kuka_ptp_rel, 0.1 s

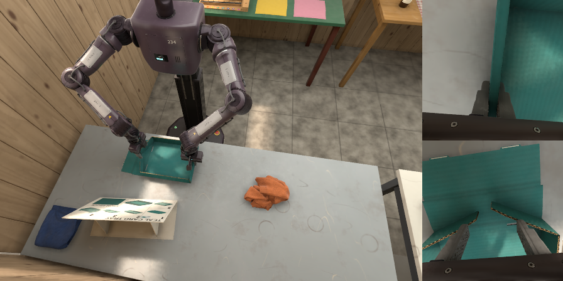R joints 71 35 -103 92 -66 -15 57, 434 -152 68, -1 0 -100, -100 5 1, 71. L joints 75 27 -117 83 -55 -10 -33, 448 141 27, 0 0 -100, 0 -100 0, 9. Torso joints 832. Base. Camera 924 355 1231, -46 -10 -88, -17 99 -3

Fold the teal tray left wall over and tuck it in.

R: GRIP(71.3)
L: GRIP(6.8)
